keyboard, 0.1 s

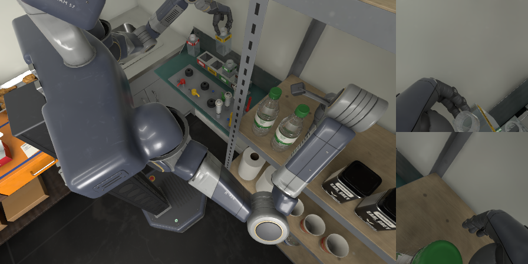R 314 514 310, 0 100 0, 58 0 81, 96, tips 15 -12 123, 21 106 124, 4 106 125, -13 107 122, -28 104 102. L 76 560 832, 12 99 -2, -83 9 -55, 28, tips 15 -24 124, 24 -67 126, 6 -66 125, -10 -43 56, -22 -42 51. Base. Camera 1744, -6 87 49, 100 7 0

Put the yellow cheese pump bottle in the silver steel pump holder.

L> a7 f21 w8 q1 x15
